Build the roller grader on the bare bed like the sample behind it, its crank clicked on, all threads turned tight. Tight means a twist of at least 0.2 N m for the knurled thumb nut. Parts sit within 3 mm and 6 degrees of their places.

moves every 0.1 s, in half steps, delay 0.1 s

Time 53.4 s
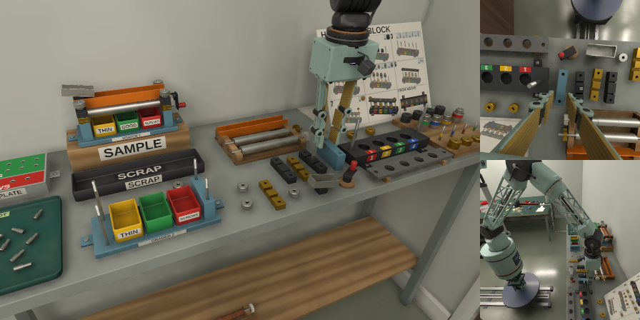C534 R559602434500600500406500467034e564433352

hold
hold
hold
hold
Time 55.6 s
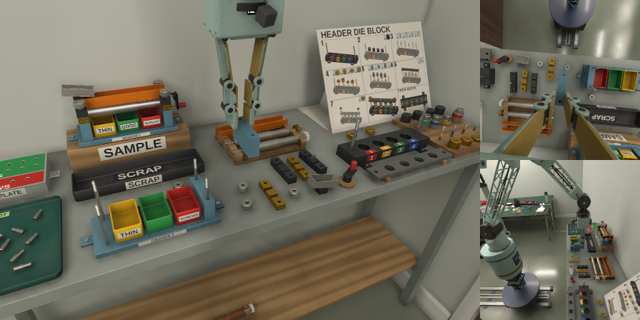C534 R500573401501600502407502463021e533408320

R393492442
R392494440498496503500
R392494440
R392494440
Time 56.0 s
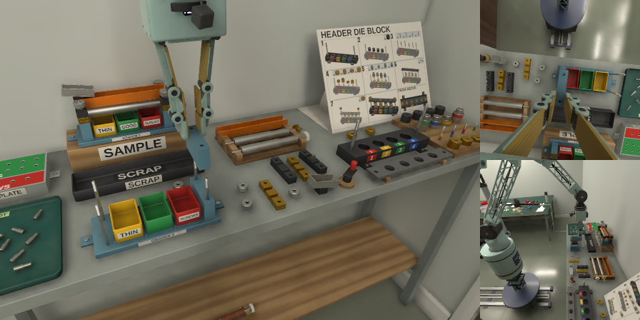C534 R476571387502600501408502461021e521407313

R393494442498498503500
R392494443
R400494446498498503500
R412496451
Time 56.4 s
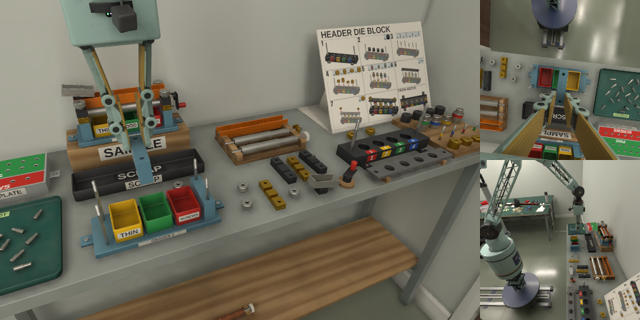C534 R453570375502600502408502461021e509407305

R428498462
R444500471498498503500
R465508483
R483514492
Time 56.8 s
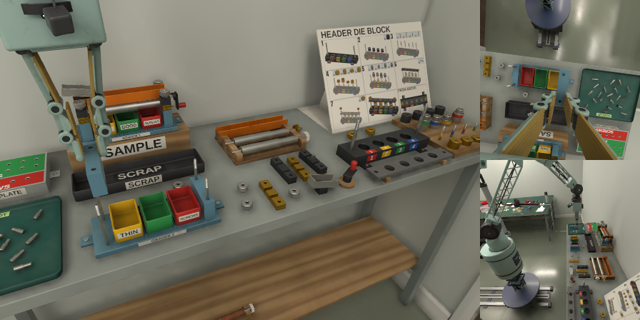C534 R439570366501600501409502459021e500409300

R495512496
hold
hold
hold
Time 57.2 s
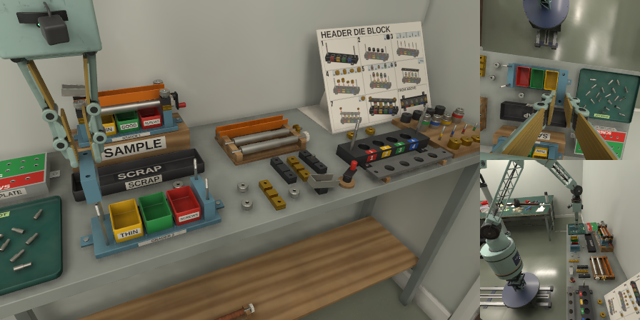C534 R438572365500600500409500459021e499410301

R499512502
R499522502
R499522502
R503512500
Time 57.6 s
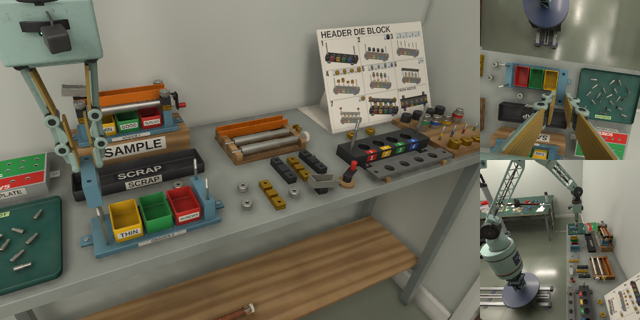C534 R437575366501600500409501459021e498411302

hold
hold
hold
hold
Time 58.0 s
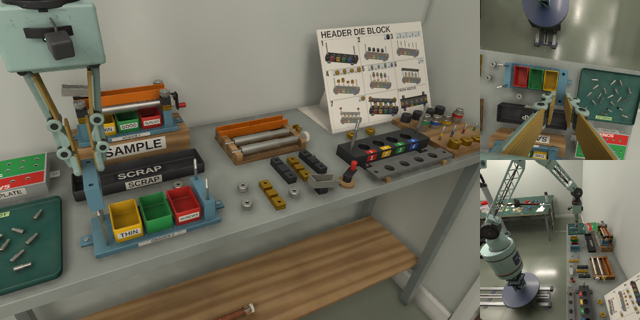C534 R438576366500600500409500459021e498412303

R500514500
R500526500
R499528502
R500516500
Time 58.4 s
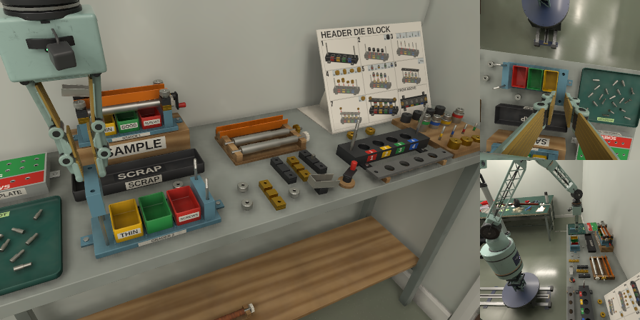C534 R438581366500600500409500459021e496414304

hold
hold
hold
R500504500
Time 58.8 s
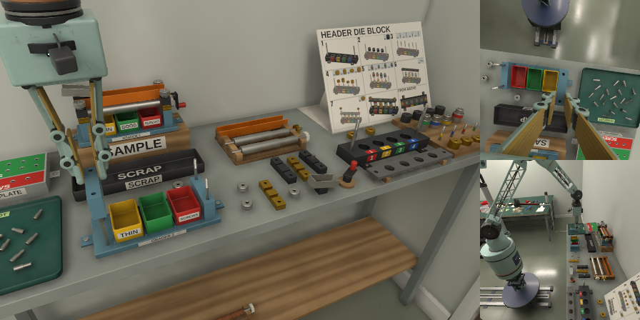C534 R438581366500600500409500459021e496414304

R500502503
hold
R498502499
R497502495500500500500
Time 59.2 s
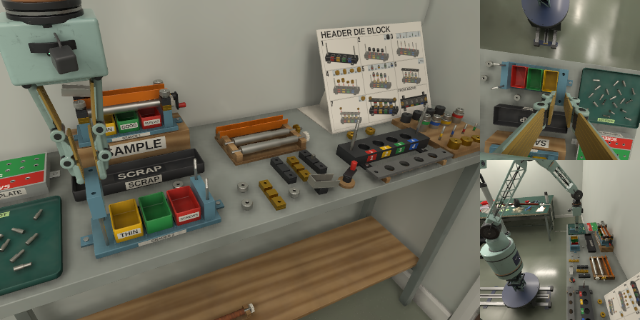C534 R438581366500600500409500459021e496414304

hold
R500502500
R504498501
hold
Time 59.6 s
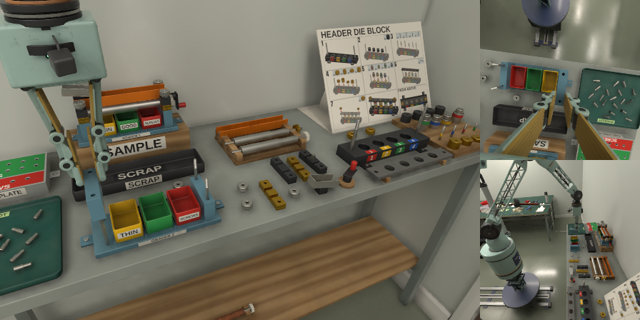C534 R438582365500600500409500459021e496414304

R499498502
R492498504
hold
R499498502
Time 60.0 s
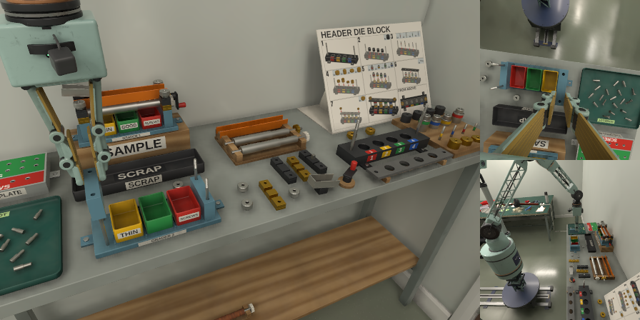C534 R437581366501600499409501459021e495415305

R503498500
hold
hold
hold
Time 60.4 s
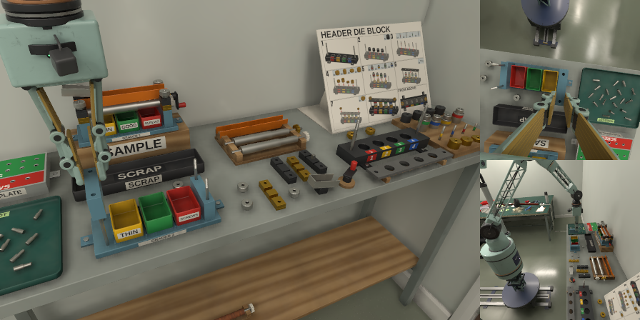C534 R438581366500600500409500459021e496414304

hold
R500502500
R500504500
hold
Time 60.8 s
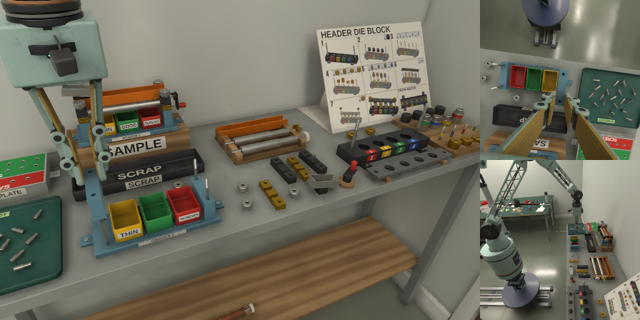C534 R438582366500600500409500459021e496415305

hold
hold
R500520500
R500542500
R500556500
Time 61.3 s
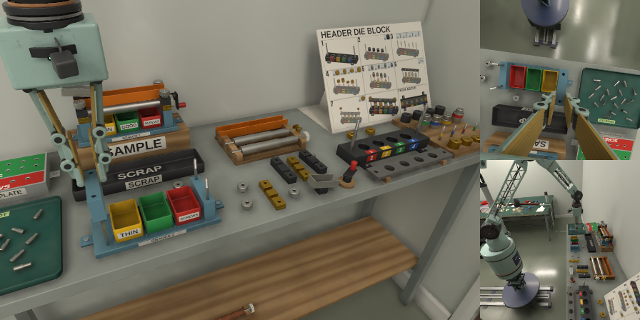C534 R438583366500600500409500459021e495415305

R500554500
R500546500
R500536500
R500522500
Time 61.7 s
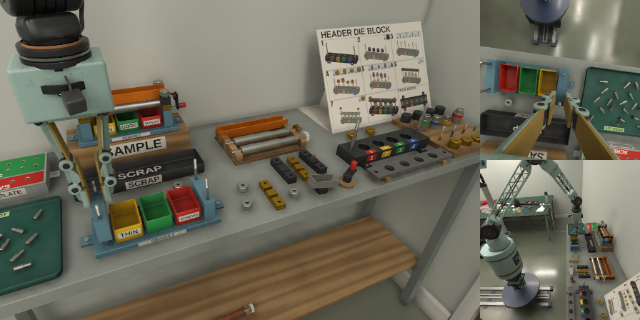C534 R438596366500600501409500459021e491421309

R500516500
hold
hold
hold
